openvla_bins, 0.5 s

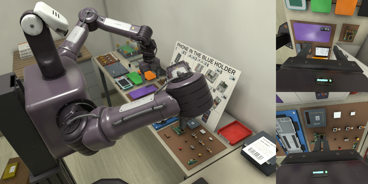R 203 150 909, 12 81 58, 46 47 -75, 7. L 75 -75 1161, 11 81 58, 89 -35 31, 81. Base. Camera 723, -11 -80 -58

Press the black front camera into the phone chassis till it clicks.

129 81 193 128 128 128 0 128 128 128 128 128 128 188 128 128 128
